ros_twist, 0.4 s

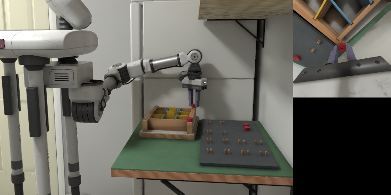R 647 358 970, 0 0 -100, -81 59 0, 24. Base. Camera 654 -1289 1303, -14 97 -18, 99 14 -1

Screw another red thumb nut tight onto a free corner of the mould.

twist: {linear: {x: -0.001, y: -0.001, z: 0.000}, angular: {x: 0.00, y: 0.00, z: -1.33}}
gripper: {position: 0.039}
cmd_vel: {linear: {x: 0.000, y: 0.000}, angular: {z: 0.000}}
